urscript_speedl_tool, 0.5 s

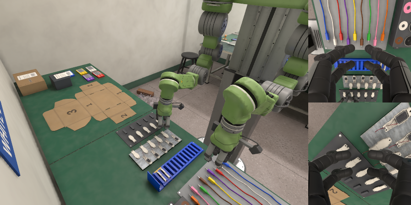R 51 583 625, -8 99 9, 5 9 -99, 27, tips 19 -21 131, 18 21 131, -18 21 131, -18 -21 131. L 224 473 339, 0 100 0, -75 0 -66, 18, tips 18 17 147, 18 -17 146, -18 -17 146, -18 17 146. Base. Camera 636, 1 59 81, 100 -2 0

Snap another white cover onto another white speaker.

speedl(in_tool([-0.012, -0.063, -0.006, -0.11, 0.01, -1.88]), a=5) # right
rq_move(200) # right
set_thumb([0.000, 0.000, 0.000]) # right
set_index([0.000, 0.000, 0.000]) # right
set_middle([0.000, 0.000, 0.000]) # right
set_ring([0.000, 0.000, 0.000]) # right
speedl(in_tool([0.000, 0.000, 0.000, 0.00, 0.00, 0.00]), a=5) # left
rq_move(218) # left
set_thumb([0.000, 0.000, 0.000]) # left
set_index([0.000, 0.000, 0.000]) # left
set_middle([0.000, 0.000, 0.000]) # left
set_ring([0.000, 0.000, 0.000]) # left
set_base([0.000, 0.000, 0.000])
